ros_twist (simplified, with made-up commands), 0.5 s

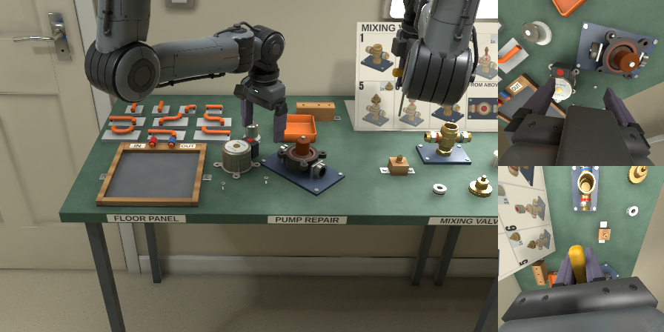R 321 -280 198, 0 0 -100, -99 -17 0, 21. L 248 64 115, 0 0 -100, -71 -71 0, 94. Base. Camera -767 89 701, 83 1 -56, 1 -100 0

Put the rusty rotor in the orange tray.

right_twist: {linear: {x: 0.000, y: 0.000, z: 0.000}, angular: {x: 0.00, y: 0.00, z: 0.00}}
right_gripper: {position: 0.015}
left_twist: {linear: {x: -0.017, y: -0.169, z: 0.012}, angular: {x: 0.00, y: 0.00, z: 0.00}}
left_gripper: {position: 0.094}
cmd_vel: {linear: {x: 0.000, y: 0.000}, angular: {z: 0.000}}
